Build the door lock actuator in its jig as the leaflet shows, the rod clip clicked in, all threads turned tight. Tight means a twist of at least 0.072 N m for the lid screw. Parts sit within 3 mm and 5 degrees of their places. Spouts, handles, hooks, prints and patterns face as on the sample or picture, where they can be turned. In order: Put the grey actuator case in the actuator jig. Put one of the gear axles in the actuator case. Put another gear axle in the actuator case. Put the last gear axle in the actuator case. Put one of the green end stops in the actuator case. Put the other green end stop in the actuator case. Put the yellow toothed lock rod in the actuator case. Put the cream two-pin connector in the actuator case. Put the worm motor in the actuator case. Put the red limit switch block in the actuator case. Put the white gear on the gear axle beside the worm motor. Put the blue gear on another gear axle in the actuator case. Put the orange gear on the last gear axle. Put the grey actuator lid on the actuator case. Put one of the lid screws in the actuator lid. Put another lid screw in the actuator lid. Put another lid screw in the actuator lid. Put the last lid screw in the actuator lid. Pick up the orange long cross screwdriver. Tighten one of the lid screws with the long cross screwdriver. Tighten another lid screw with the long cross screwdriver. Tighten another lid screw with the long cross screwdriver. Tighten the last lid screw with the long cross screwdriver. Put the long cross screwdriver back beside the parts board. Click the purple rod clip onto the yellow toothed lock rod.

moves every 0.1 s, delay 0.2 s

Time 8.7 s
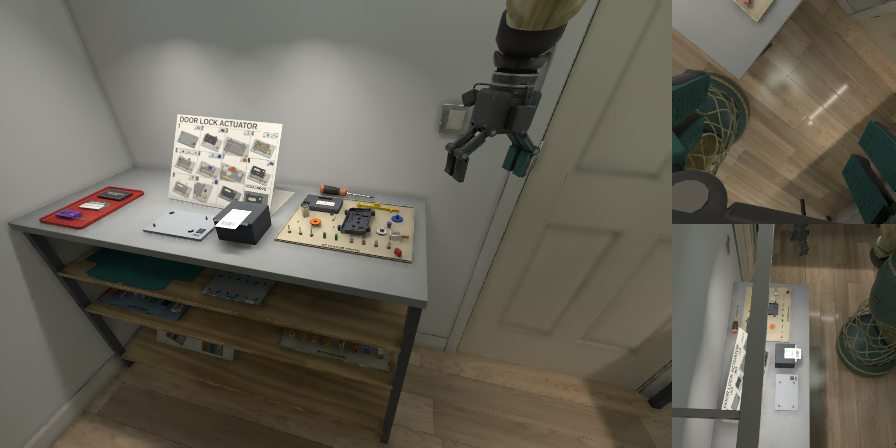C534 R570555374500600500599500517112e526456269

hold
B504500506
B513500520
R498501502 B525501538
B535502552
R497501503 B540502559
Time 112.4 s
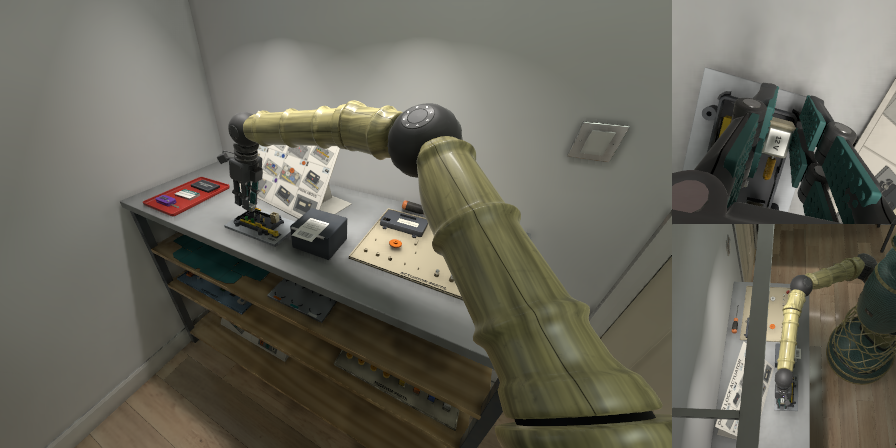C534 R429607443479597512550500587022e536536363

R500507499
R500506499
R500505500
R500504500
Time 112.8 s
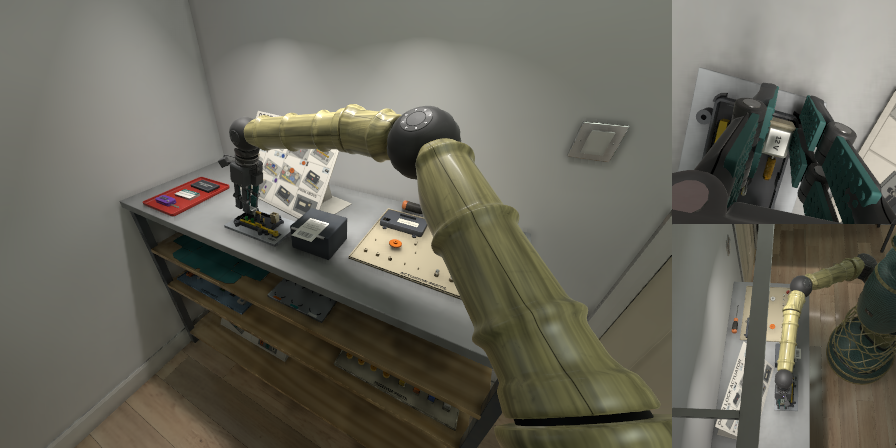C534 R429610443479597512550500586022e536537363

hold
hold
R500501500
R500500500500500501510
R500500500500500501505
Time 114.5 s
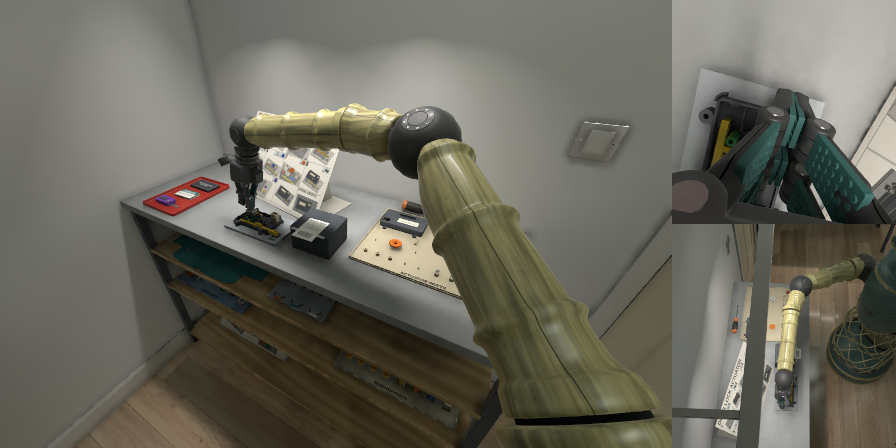C534 R429609443478597512550501586000e536537363

R499514500
R499515500
hold
hold
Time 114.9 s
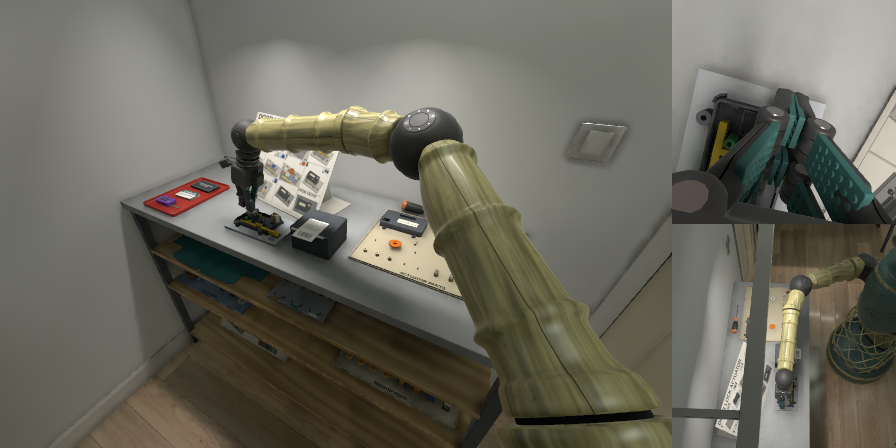C533 R429610444477596513550500587000e537537364

R499505499499500500510
R499496499499500499507
R499488500
R501479499
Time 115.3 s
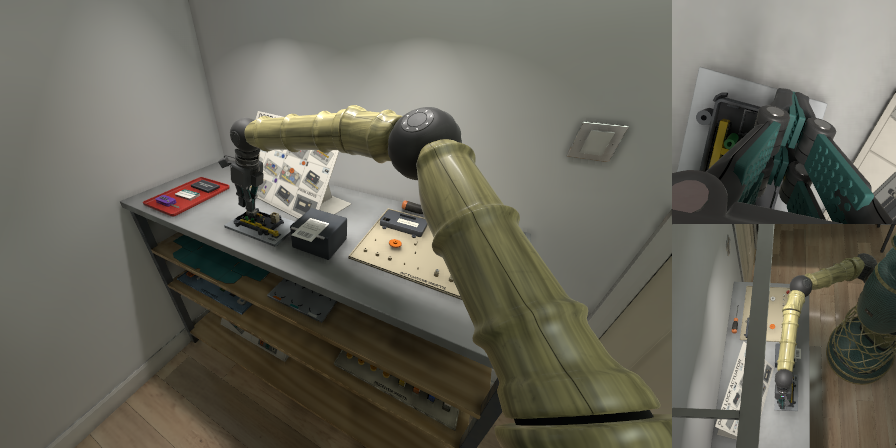C534 R429610443478597512550501587000e536537363

R507466496e510485496
R515458491e520479495
R532466481499498501500
R548482472499496501500
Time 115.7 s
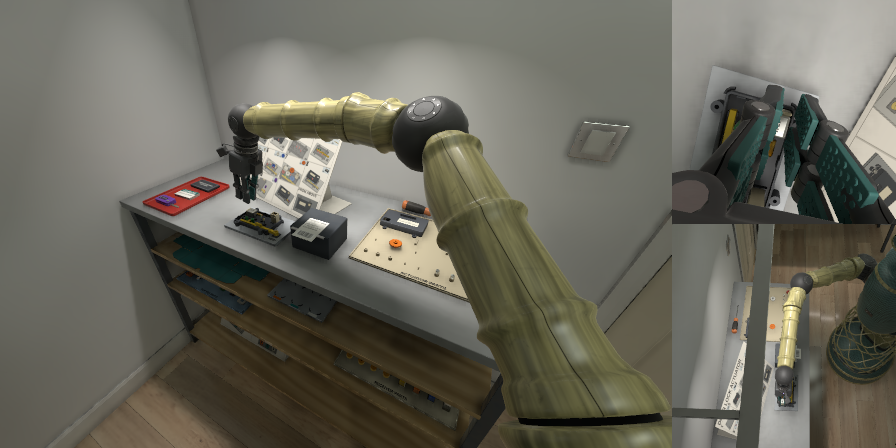C534 R431599442478597512550500587013e537533362

R558494468499494500500
R559499466499493500500e570486488
R557500466499493500500e570493487
R557500466499492500518e568497485
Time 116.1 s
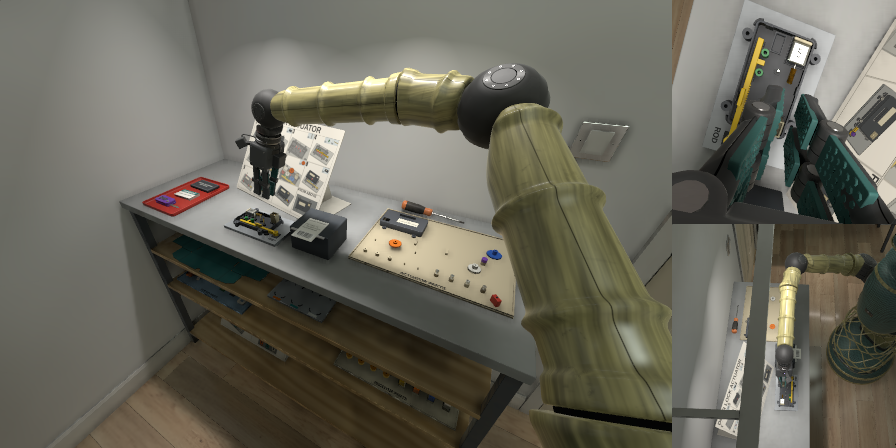C534 R451591430477597511544501590013e560522358

R558501466499491501500e566500482
R558501466499491501500e565503479
R558501465499491500500e564506477
R558500465499490500500e562509475
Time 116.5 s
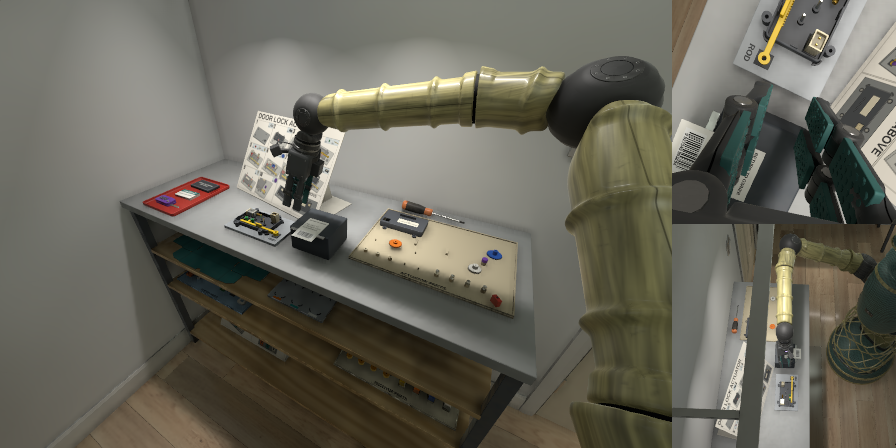C534 R476591415474596508533501594031e590519351

R558501466499490501500e561513472
R558501466499490501500e560516469
R558501466499490501500e558519467
R558500466499490501500e557522464
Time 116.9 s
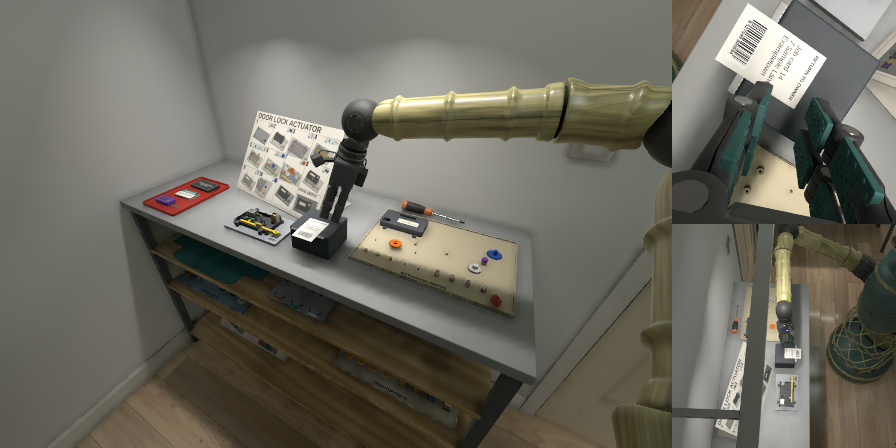C534 R501591400472596505520501598031e618523339

R557501466499490501500e554524462
R557501466499491501500e550527460
R558500465499491501500e550531456
R558500465499491501500e546535455
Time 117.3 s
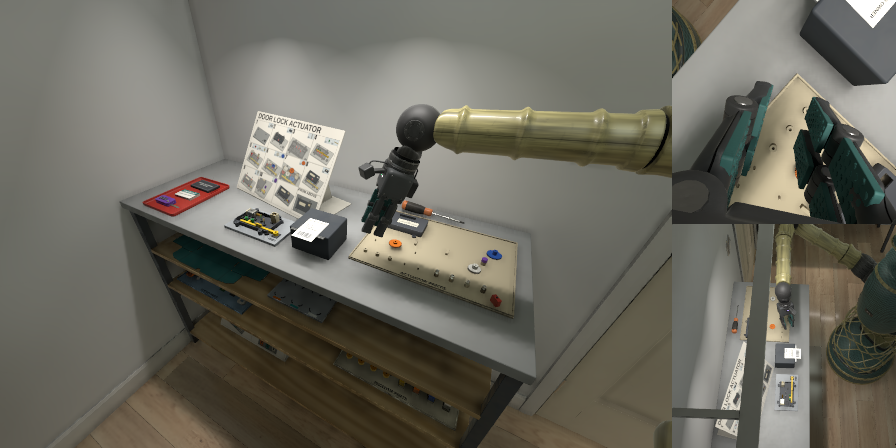C534 R525592386469595501505501600031e642532323

R557501466500492500500e543537453
R557501466500493500500e539540451
R558500466499493501500e535544450
R558501466499494501500
